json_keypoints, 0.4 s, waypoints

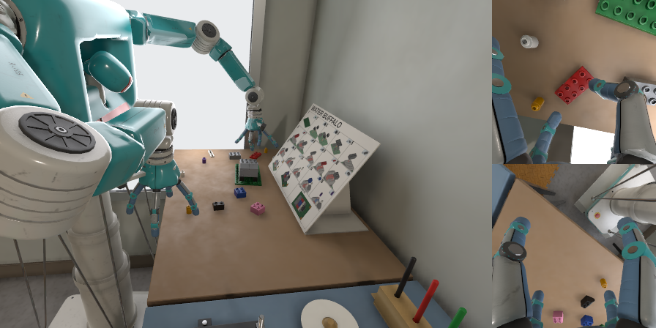R 272 -201 111, 0 1 -100, 0 100 1, 126, tips 0 -73 123, 72 0 123, 0 72 123, -72 0 123. L 536 384 48, 9 -5 -99, -48 -88 0, 53, tips 0 33 123, 96 0 108, 0 -33 123, -92 0 112. Base. Camera 410 -724 478, 7 90 -42, 100 -5 6
{"right": {"points": [272.4, -201.7, 231.2, 272.4, -273.6, 110.5, 272.5, -127.6, 111.9], "thumb": [0.0, -72.6, 123.2], "index": [72.4, 0.0, 123.3], "middle": [0.0, 72.4, 123.3], "ring": [-72.4, 0.0, 123.3]}, "left": {"points": [525.1, 390.1, 167.8, 518.6, 352.1, 48.6, 553.3, 415.8, 48.4], "thumb": [0.0, 32.9, 123.2], "index": [96.3, 0.0, 108.2], "middle": [0.0, -33.1, 123.1], "ring": [-92.4, 0.0, 111.9]}, "base": [0.0, 0.0, 0.000]}

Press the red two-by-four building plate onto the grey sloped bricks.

{"right": {"points": [272.7, -200.5, 230.9, 272.6, -273.6, 110.9, 272.6, -127.5, 110.8]}, "left": {"points": [527.4, 386.6, 140.4, 520.7, 348.7, 21.1, 555.4, 412.1, 20.9], "thumb": [0.0, 33.0, 123.2], "index": [96.0, 0.0, 108.5], "middle": [0.0, -33.2, 123.0], "ring": [-94.7, 0.0, 109.4]}, "base": [-0.8, 0.0, 0.000]}
